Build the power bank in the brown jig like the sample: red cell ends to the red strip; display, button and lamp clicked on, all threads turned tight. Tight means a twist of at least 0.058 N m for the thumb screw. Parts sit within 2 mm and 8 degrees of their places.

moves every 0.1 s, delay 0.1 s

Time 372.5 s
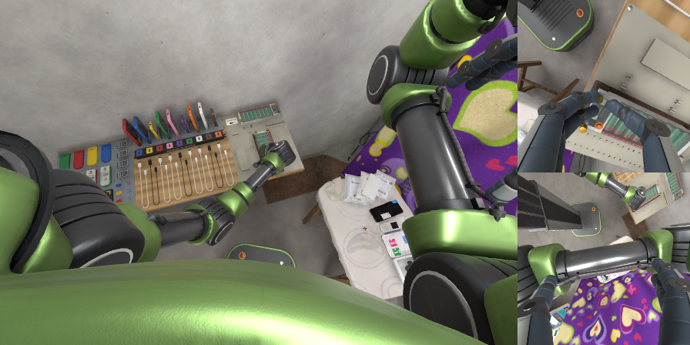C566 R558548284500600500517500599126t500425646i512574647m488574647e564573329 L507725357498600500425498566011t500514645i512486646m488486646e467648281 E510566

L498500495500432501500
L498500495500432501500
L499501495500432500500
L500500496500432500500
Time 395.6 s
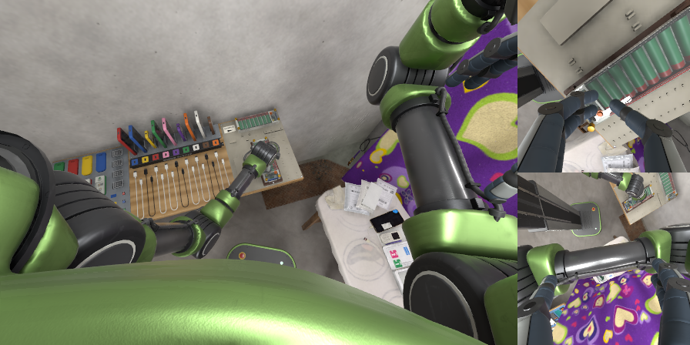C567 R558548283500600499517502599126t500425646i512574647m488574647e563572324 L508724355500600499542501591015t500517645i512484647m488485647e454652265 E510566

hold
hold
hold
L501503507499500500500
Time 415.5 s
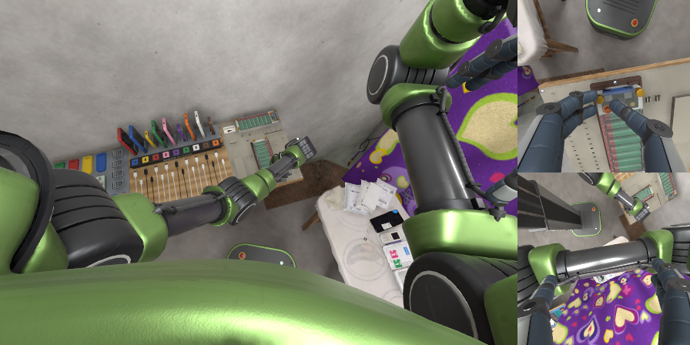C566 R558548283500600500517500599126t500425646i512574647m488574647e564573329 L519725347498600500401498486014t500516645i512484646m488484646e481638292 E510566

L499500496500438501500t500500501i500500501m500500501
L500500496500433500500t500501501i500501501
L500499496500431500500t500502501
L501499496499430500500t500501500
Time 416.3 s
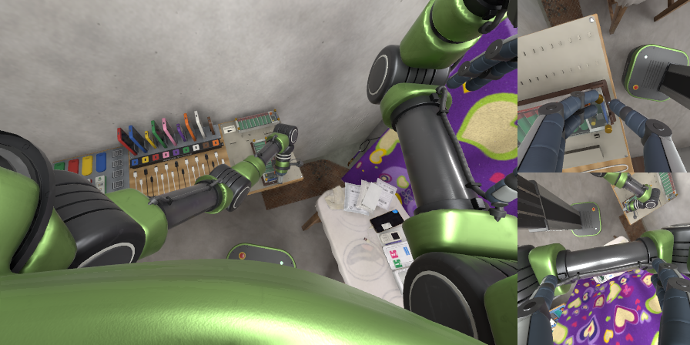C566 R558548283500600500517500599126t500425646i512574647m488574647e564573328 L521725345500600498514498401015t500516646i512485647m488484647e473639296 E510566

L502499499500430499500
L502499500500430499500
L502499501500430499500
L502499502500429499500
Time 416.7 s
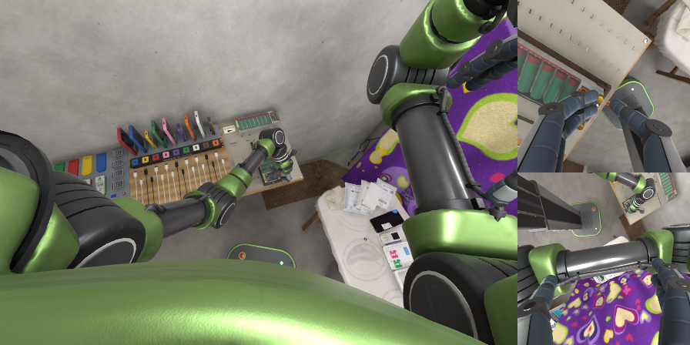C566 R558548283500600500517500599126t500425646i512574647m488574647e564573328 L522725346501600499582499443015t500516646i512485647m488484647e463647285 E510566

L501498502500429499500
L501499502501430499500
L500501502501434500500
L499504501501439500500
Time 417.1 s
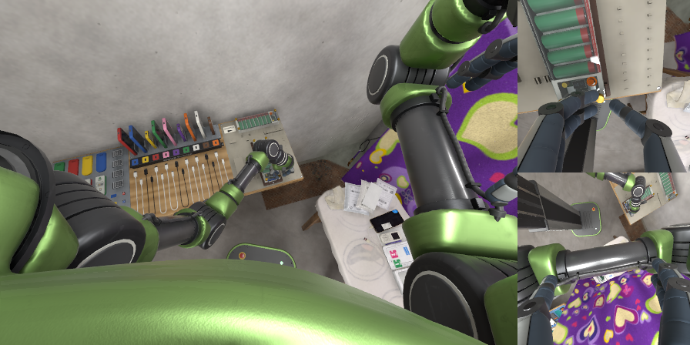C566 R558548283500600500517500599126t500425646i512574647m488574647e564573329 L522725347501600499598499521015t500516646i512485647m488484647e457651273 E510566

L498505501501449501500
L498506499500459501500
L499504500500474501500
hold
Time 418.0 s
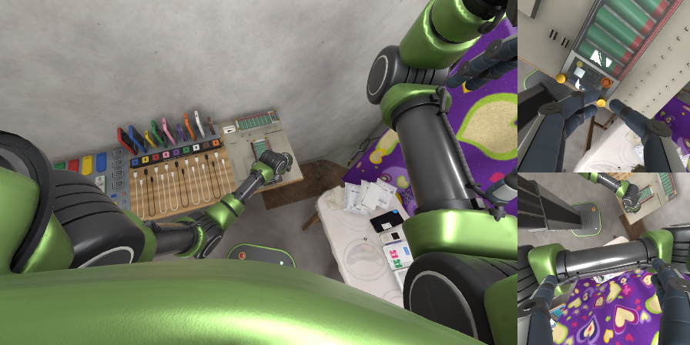C566 R558548284500600500517500599126t500425646i512574647m488574647e564573329 L522728347500600500572500570013t500516646i512485647m488485647e456652269 E510566

Lt500495500i500506500m500506500
L500501499501501500500t500495500i500506500m500506500
L500500500501504500500t500499500i500501500m500506500
L501500500501508500500t500498499i500502499m500502499
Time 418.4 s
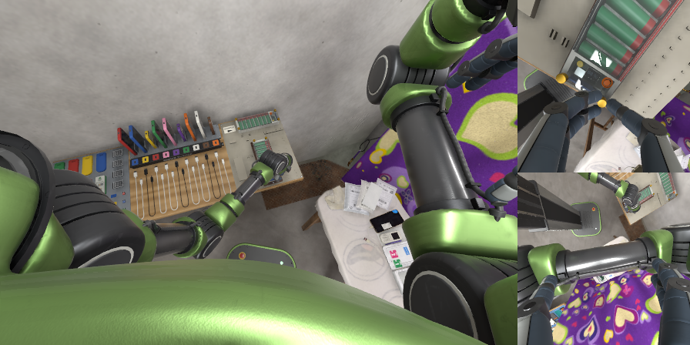C566 R558548284500600500517500599126t500425646i512574647m488574647e564573329 L522728347500600500572500569004t500511646i512489648m488491647e456652269 E510566

L501499499500516499500t500495498i500505498m500503498
L502499499501525499500t500494497i500507497
L502499498501536499500
L502498498501546499500t500494498i500508497m500503499
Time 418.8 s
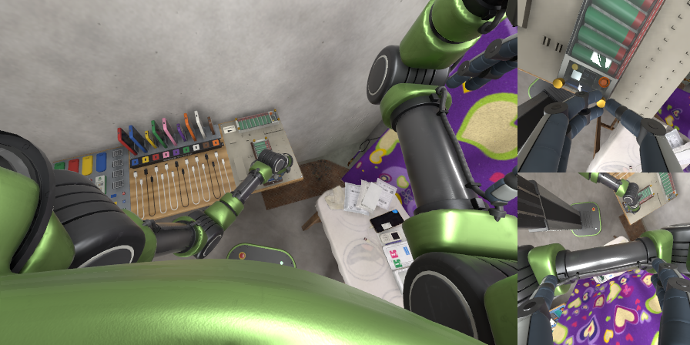C566 R558548284500600500517500599126t500425646i512574647m488574647e564573329 L522728347500600501585499553001t500510645i512489647m488493646e457652270 E510566

L501498497500554499500t500495498
L501498497500559499500
L500498496499561499500t500494498i500508497
L499499496499562499500t500493497i500510496
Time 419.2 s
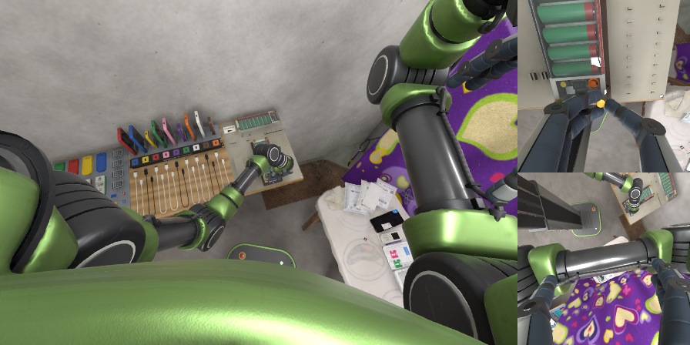C566 R558548283500600500517500599126t500425646i512574647m488574647e564573328 L522728346501600500599499484001t500509645i512489647m488494646e460650278 E510566

L498499495499562500500m500504498
L498499495500562500500
L497498496500562500500
L497498496499562500500i500509496m500502499
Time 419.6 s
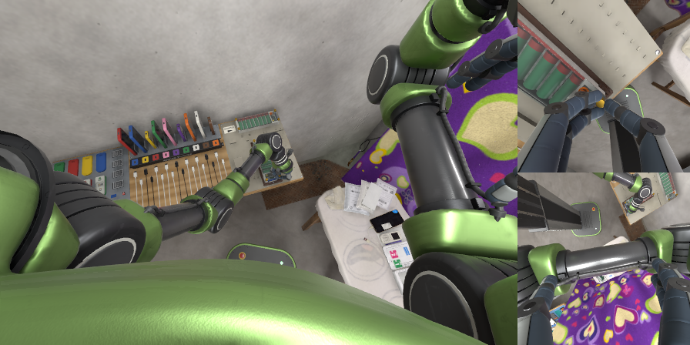C566 R558548283500600500517500599126t500425646i512574647m488574647e564573328 L522728346501600500570499429000t500508645i512489647m488495645e466645289 E510566

L497498496499562501500t500493497m500504498
L497499497499562501500
L497499498500562501500
L496499498500563501500
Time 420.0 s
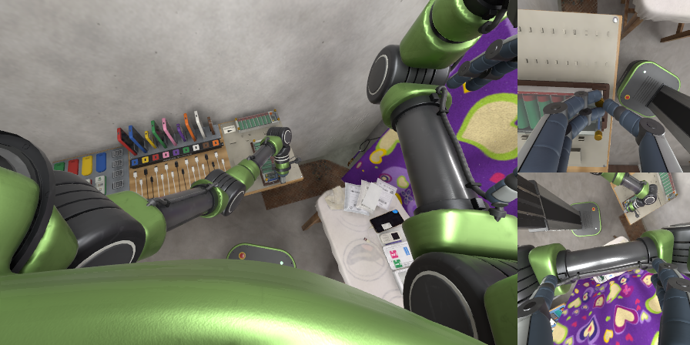C566 R558548283500600500517500599126t500425646i512574647m488574647e564573328 L521728345501600499496499400000t500508644i512489647m488495645e476637298 E510566

L496499499500563501500
L497499499500563501500
L497498500500562501500
L497498500501562501500
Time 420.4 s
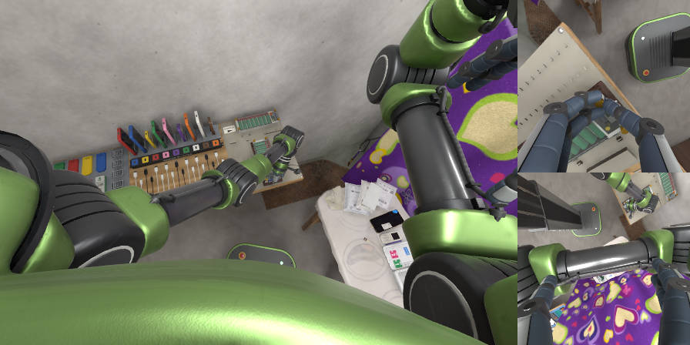C566 R558548283500600500517500599126t500425646i512574647m488574647e564573328 L520728345500600498437499422000t500507644i512489647m488495645e482633299 E510566

L498499500501563500500
L498499500501560500500
L498499500501548500500
L499498498500492500500
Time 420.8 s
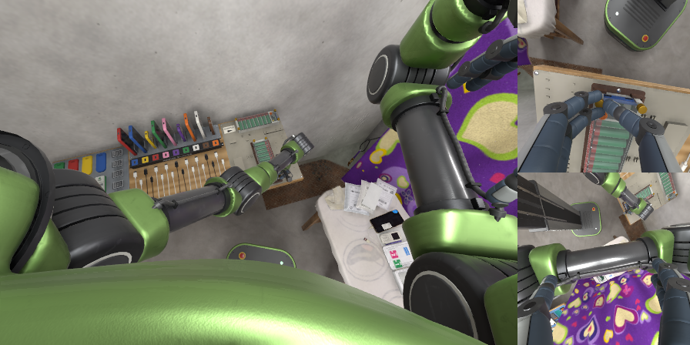C566 R558548283500600500517500599126t500425646i512574647m488574647e564573328 L519728346500600499401500487000t500507644i512489647m488496645e482638292 E510566

hold
hold
hold
hold
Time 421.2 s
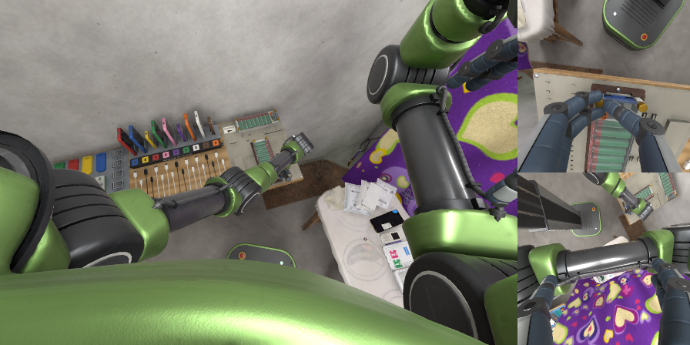C566 R558548283500600500517500599126t500425646i512574647m488574647e564573328 L519728346500600498405499468000t500507644i512490647m488495645e483635295 E510566

Li500508497m500503499
L499499498t500499499i500504498m500499500
Lt500506500i500497499m500492501
Lt500511501i500493500m500488501
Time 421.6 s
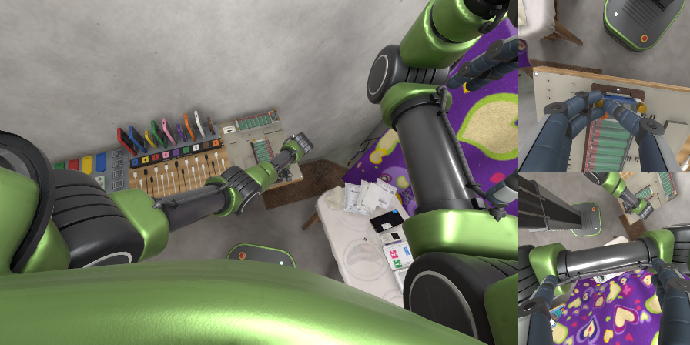C566 R558548283500600500517500599126t500425646i512574647m488574647e564573328 L519728346500600498406499467001t500509644i512488647m488494645e483635295 E510566

Lt500511501i500493500m500487501
Lt500507501i500494500m500487502
Lm500489502
Li500499500m500493501
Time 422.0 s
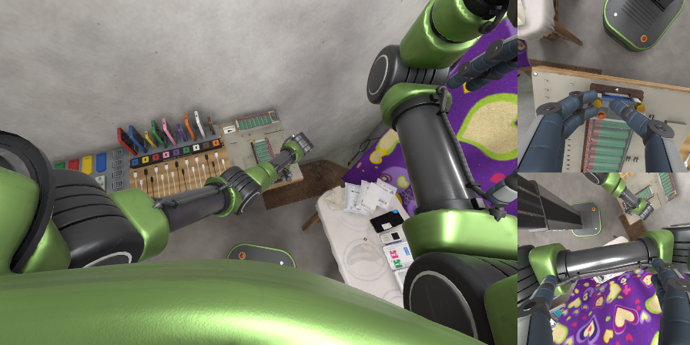C566 R558548283500600500517500599126t500425646i512574647m488574647e564573328 L519728346500600498406499467020t500519645i512482647m488482646e483636295 E510566

Li500501500m500500501
Lm500503500
hold
hold
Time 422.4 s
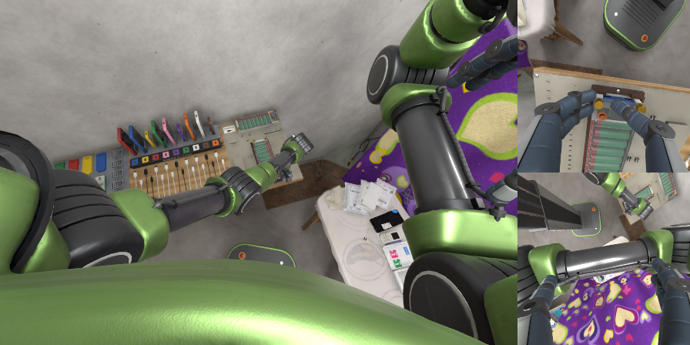C566 R558548283500600500517500599126t500425646i512574647m488574647e564573328 L519728346500600498406499467021t500519645i512482646m488481647e483636295 E510566

hold
hold
L499496499
L499493499
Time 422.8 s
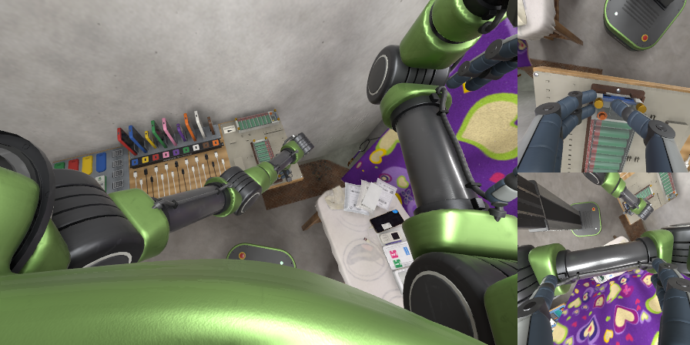C566 R558548283500600500517500599126t500425646i512574647m488574647e564573328 L519728346500600498406499467021t500519645i512482646m488481647e482636295 E510566

L499490499
L499490499
L499492499
hold
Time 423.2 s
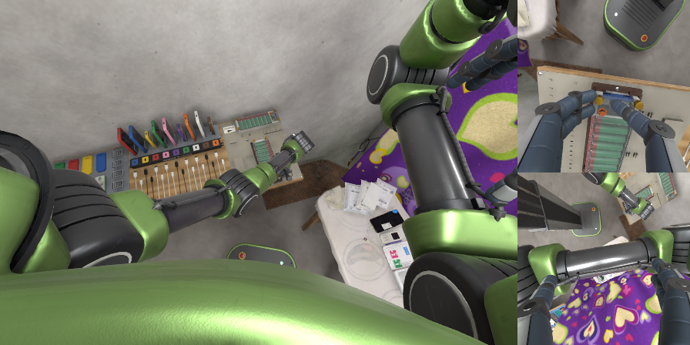C566 R558548283500600500517500599126t500425646i512574647m488574647e564573328 L519725346500600498406500467021t500519645i512482646m488481647e481637294 E510566

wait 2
Lt500497500i500503500m500503500
L499499499500498500500t500497499i500502499m500503499
L499499498500489501500t500498500i500502500m500503500
L499499497500476501500t500498499i500502499m500503499
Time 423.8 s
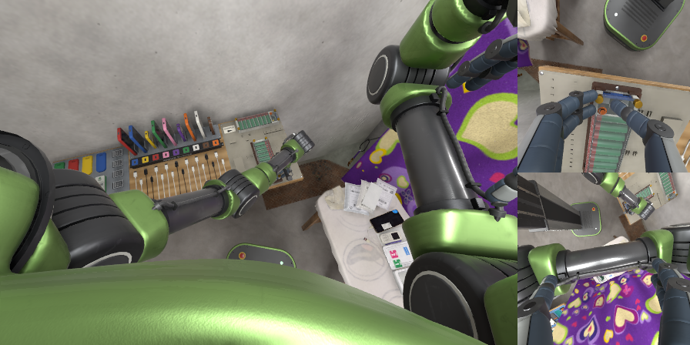C566 R558548283500600500517500599126t500425646i512574647m488574647e564573328 L519725346500600498406499466016t500517645i512484646m488484647e481637294 E510566

L499500497500460501500t500500501i500501501m500501500
L500500497500448500500t500498500i500501500m500502500
L501501496499439500500t500501500i500499500m500499500
L502501496499434500500
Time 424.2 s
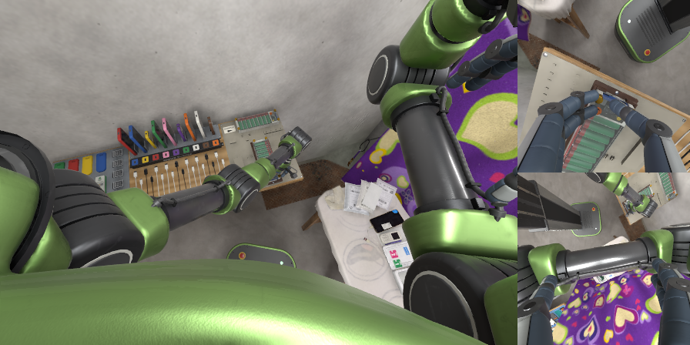C566 R558548283500600500517500599126t500425646i512574647m488574647e564573328 L520725345500600498439499421014t500516645i512485646m488486646e480635298 E510566

L502500497499431500500t500501500m500499500
L502499497499430500500
L502499498499430500500
L502499499500430500500i500501500
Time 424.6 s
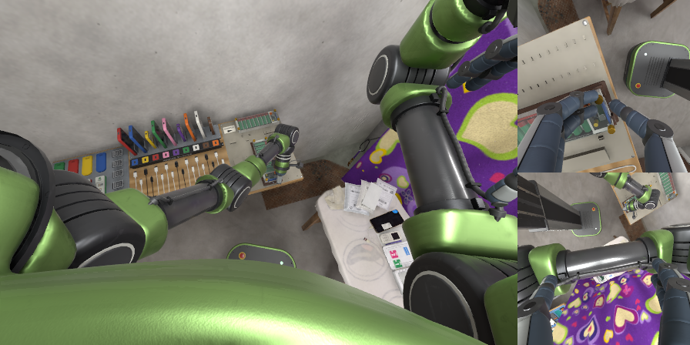C566 R558548283500600500517500599126t500425646i512574647m488574647e564573328 L521726345501600498505498400016t500517645i512484646m488485646e472640295 E510566

L502499500500430500500
L501499501500430500500
L502499501500431499500
L501499502500431499500
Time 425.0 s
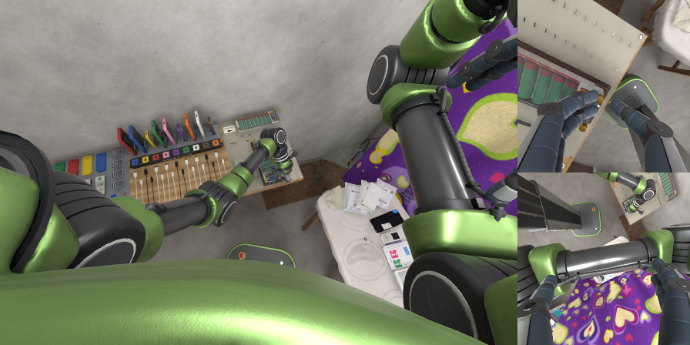C566 R558548283500600500517500599126t500425646i512574647m488574647e564573328 L522725346501600499577499436015t500517645i512485646m488485646e463647285 E510566

L501498502500430498500
L501498502500431499500
L500501502501434499500
L499504502501439500500
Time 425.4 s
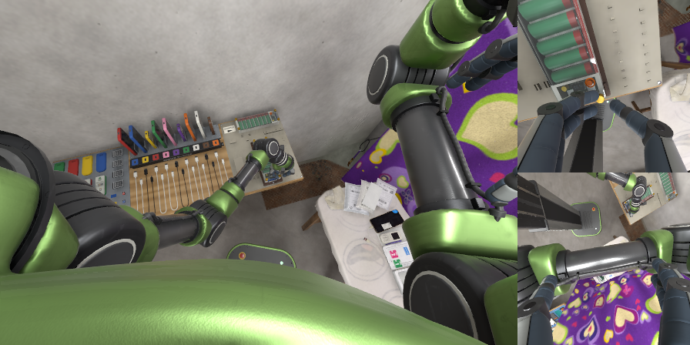C566 R558548283500600500517500599126t500425646i512574647m488574647e564573329 L522725347502600499599499512015t500517645i512485646m488485646e457651273 E510566

L498506501500449501500
L497506499500460501500
L498504499500475501500
hold
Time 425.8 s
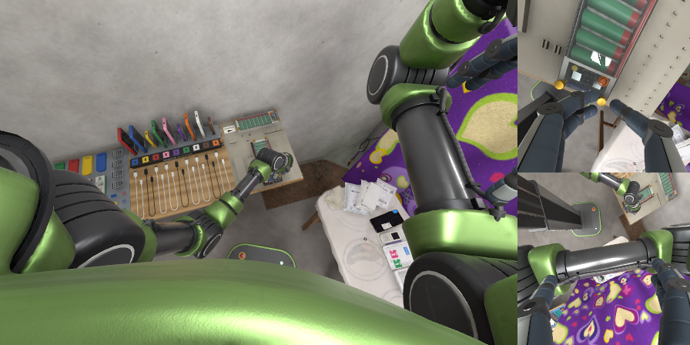C566 R558548284500600500517500599126t500425646i512574647m488574647e564573329 L522727347501600500575500566015t500517645i512485646m488485646e456652269 E510566

hold
L499500499500499500500
hold
L500499499
hold
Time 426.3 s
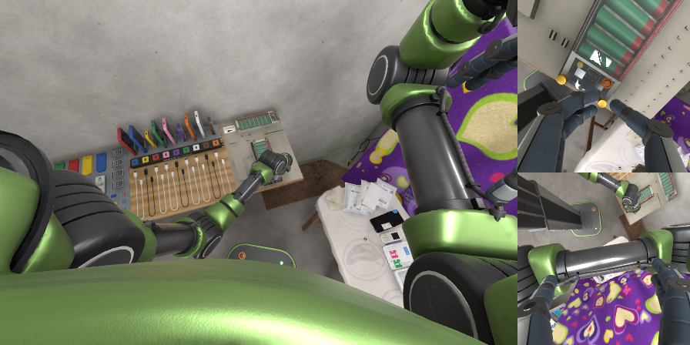C566 R558548284500600500517500599126t500425646i512574647m488574647e564573329 L522728347500600500572500569015t500517645i512485646m488485646e456652269 E510566

Lt500496500i500504500m500504500
L500501499500499501500
Lt500496500m500505500
L501501499t500496500i500504500m500505500
L501500500501502500500t500496500m500505500
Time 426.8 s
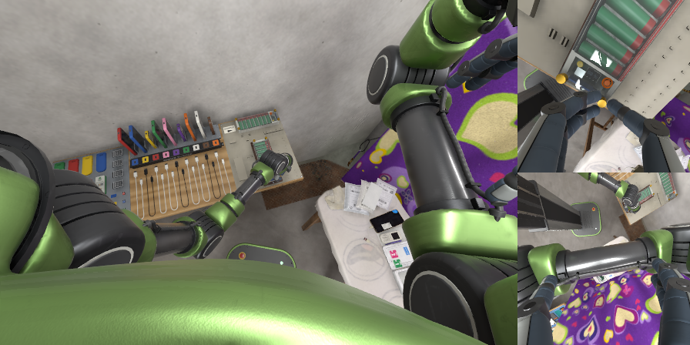C566 R558548284500600500517500599126t500425646i512574647m488574647e564573329 L522728347500600500572501570006t500512645i512489646m488490646e457652269 E510566

L501499500501505499500t500496500i500499500m500505500
L501499500501511499500t500502500i500499500m500505500
L502499499500519499500t500498499i500504499m500502499
L502499499500530499500t500495498i500506498m500503498
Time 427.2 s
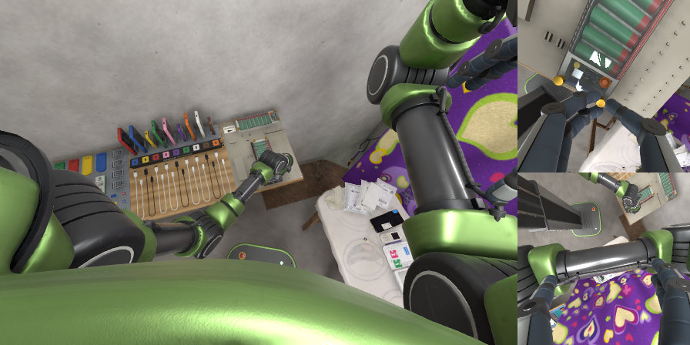C566 R558548284500600500517500599126t500425646i512574647m488574647e564573329 L522728348500600500579500562004t500511645i512487647m488493647e457652270 E510566

L502499498501541499500t500495498m500502498
L502498498501549499500i500506498
L501498497501556499500t500496498i500507497m500502499
L500498497500560499500t500495498i500508497
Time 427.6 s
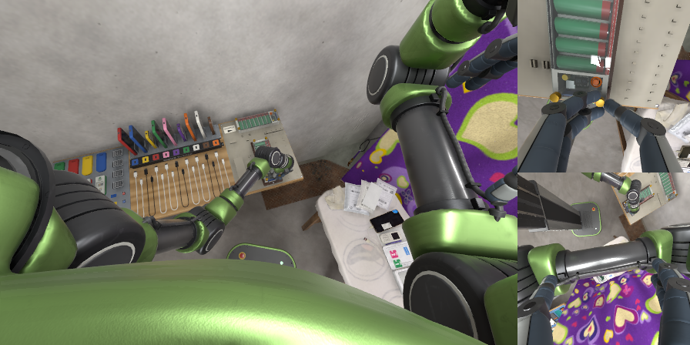C566 R558548284500600500517500599126t500425646i512574647m488574647e564573328 L523728347501600501599499514001t500509644i512488647m488494645e458651274 E510566

L500499496499562499500i500509497m500503499
L499499496499562500500
L498498496499562500500t500495498i500510497
L498498496499563500500
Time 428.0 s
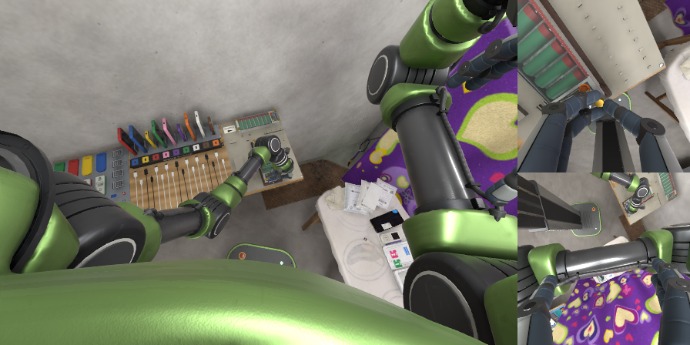C566 R558548283500600500517500599126t500425646i512574647m488574647e564573328 L522728346501600500583499445000t500508644i512488647m488495645e464647285 E510566

L498499497499563500500i500510496
L497499497500563501500
L497499497500562501500t500495498i500508497m500503499
L497498498500562501500
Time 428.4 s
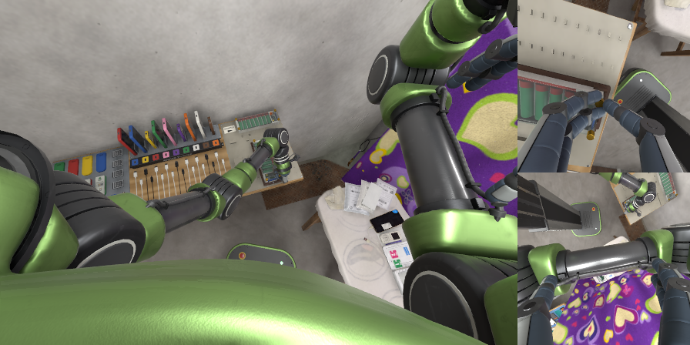C566 R558548283500600500517500599126t500425646i512574647m488574647e564573328 L521728345501600500516499401000t500507644i512489647m488496645e472640295 E510566

L497499499500562501500
L497499499500563501500
L497499500500563501500
L497499500500563501500
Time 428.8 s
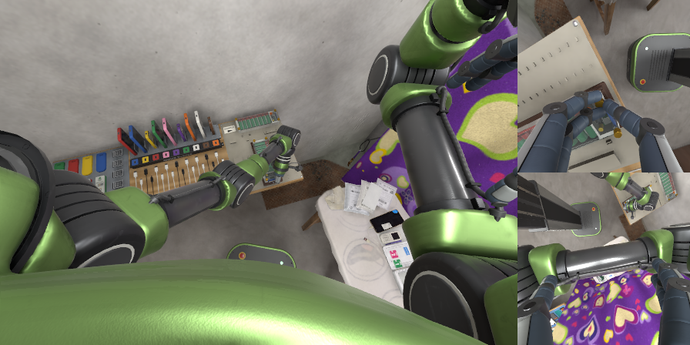C566 R558548283500600500517500599126t500425646i512574647m488574647e564573328 L521728346501600499455500411000t500507644i512489647m488497645e480634300 E510566

L498498500500563502500
L498498500501563501500
L499499501501563501500
L499499500501560501500
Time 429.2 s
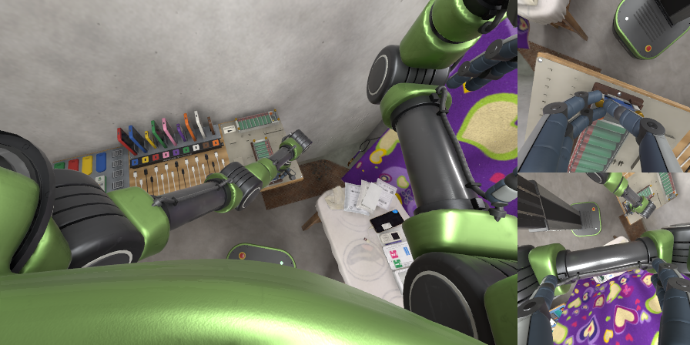C566 R558548283500600500517500599126t500425646i512574647m488574647e564573328 L520728346500600498404500472000t500508644i512489646m488497645e483635295 E510566

L500499500501554500500
L500499500502545500500
L500499499501533500500
L501499499501522500500
